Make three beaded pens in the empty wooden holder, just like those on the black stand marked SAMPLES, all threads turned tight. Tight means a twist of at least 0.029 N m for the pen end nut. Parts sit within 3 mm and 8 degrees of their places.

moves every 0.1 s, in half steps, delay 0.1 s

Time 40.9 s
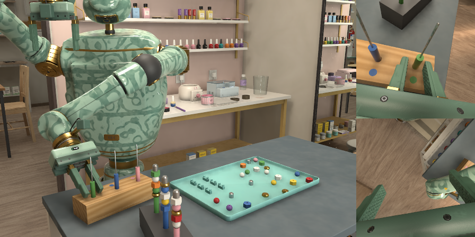C514 R411508502500600501600500491110e348473531 L448588433553561441426499432027e476525497

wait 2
L500502500
hold
L496496505
L487482513
L479458522
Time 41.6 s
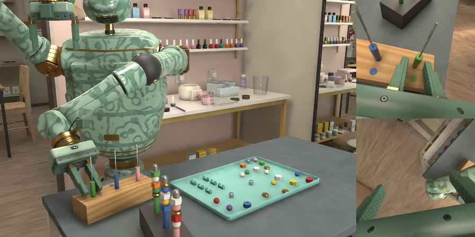C514 R411508502500600501600500491110e347473531 L447587433553561441426499432027e476524497

L473428528
L477404523
L489390512
L503394505
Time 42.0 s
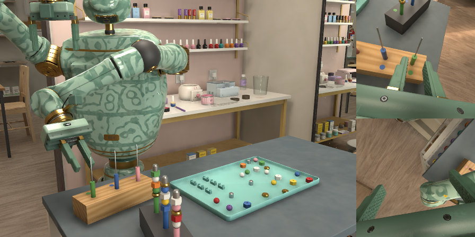C514 R411508502500600501600500491110e347473531 L443572438553561441426499432027e476515498

L513406505503498501500
L533436514505498504500
L563468525511500509500e579442502
L590492536513500513500
